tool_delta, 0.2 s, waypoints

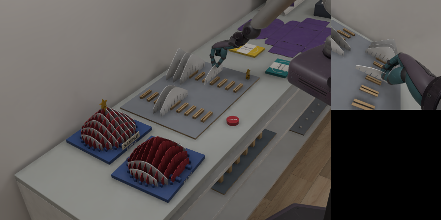R 169 900 1632, -22 97 -2, -77 -16 62, 0, tips 15 39 124, 24 53 125, 6 54 125, -10 40 61, -21 40 56. Base. Camera 997, -4 57 82, 100 7 0

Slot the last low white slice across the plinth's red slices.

R506499498500500502500t500504499i499498499m500499500r500500500l500500500 B500500500
